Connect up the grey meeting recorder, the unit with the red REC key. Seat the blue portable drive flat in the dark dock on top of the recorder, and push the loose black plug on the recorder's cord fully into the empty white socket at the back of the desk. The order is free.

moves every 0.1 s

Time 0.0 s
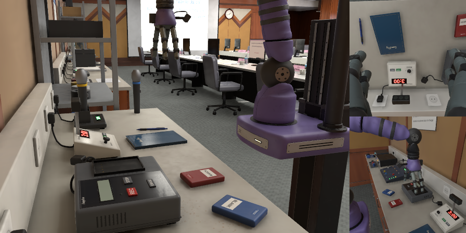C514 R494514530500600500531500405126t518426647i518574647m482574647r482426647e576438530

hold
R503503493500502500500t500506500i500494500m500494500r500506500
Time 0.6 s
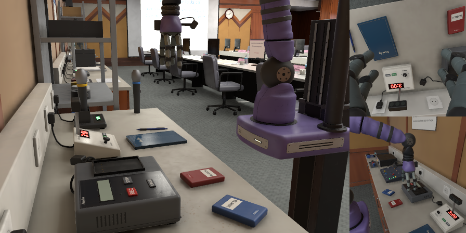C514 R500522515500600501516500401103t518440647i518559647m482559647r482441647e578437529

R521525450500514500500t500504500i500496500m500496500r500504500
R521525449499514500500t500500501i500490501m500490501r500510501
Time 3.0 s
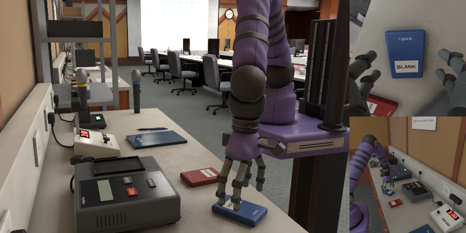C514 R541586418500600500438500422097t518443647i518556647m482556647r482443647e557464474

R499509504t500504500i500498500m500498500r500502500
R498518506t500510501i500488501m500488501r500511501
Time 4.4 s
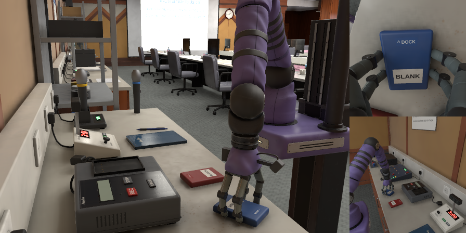C514 R541596419500600500439500421074t518453647i518544646m482544646r482455646e556469470

R497500501t500516499i500470495m500470495r500530495
Rt500529495i500457487m500456487r500545487
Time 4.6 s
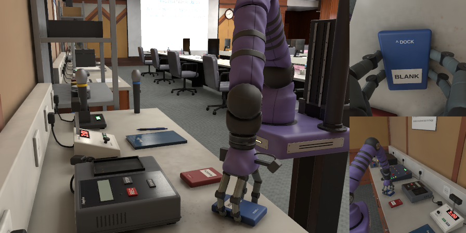C514 R540596420500600500438500421069t518455647i518540646m482541646r482456646e555469470

R500497501r500546487
R500487499t500526496i500461489m500461489r500544488
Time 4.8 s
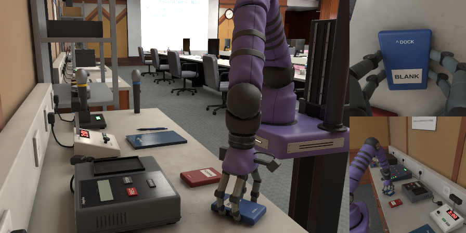C514 R540595420500600500438500421068t518456647i518540646m482541646r482456646e555469471

R501474499500500500500t500523496i500464490m500464490r500540490
R498460501500503500500t500520497i500467492m500467492r500537492
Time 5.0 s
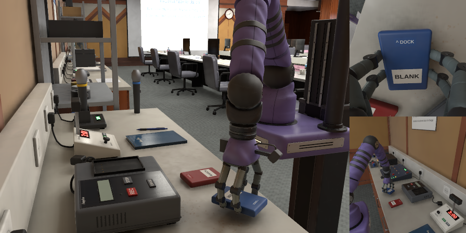C514 R540588420500600500438500422069t518455647i518540646m482541646r482456646e556466473

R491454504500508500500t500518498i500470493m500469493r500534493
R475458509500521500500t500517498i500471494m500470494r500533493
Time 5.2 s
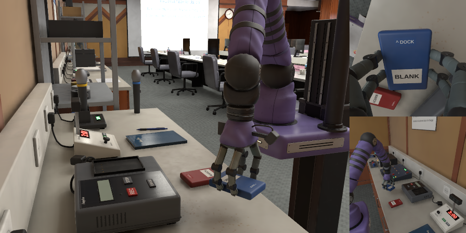C514 R537578421500600500431500428069t518455647i518540646m482541646r482456646e558461478

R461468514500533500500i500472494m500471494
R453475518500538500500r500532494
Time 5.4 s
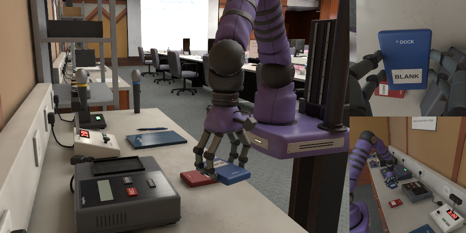C514 R528572424500600500414500450069t518455647i518540646m482541646r482456646e558458482

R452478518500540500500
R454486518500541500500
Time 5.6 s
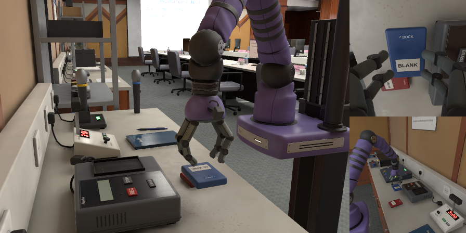C514 R517567428500600500402500479038t518468645i518522643m482522643r482477643e556457484

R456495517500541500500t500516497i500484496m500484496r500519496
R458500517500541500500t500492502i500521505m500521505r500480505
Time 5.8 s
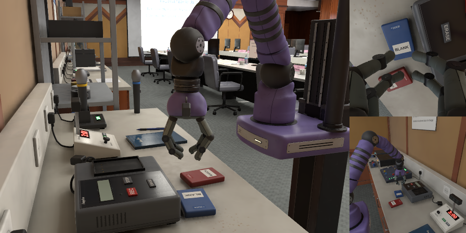C514 R507567431500600500400500510024t518475644i518515641m482515641r482486642e554458484

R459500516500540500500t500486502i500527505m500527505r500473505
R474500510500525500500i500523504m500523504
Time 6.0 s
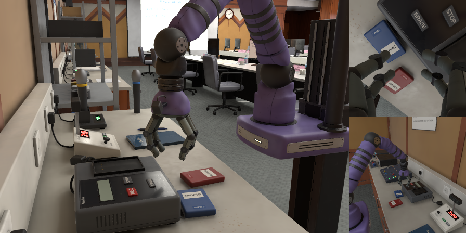C514 R499567434500600500407501537056t518463646i518535646m482535646r482465646e551460483

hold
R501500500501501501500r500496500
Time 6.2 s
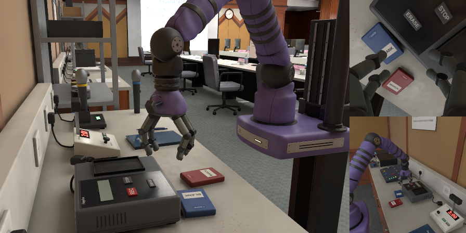C514 R498567435500600500408500539065t518460646i518540647m482540647r482460646e550461483

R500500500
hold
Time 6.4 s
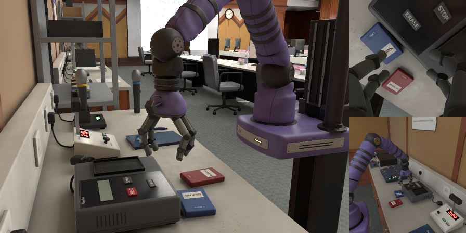C514 R498567434500600500408500540065t518459646i518541647m482541647r482459646e550461483

hold
R503500499500490500500t500499500i500501500m500501500r500499500
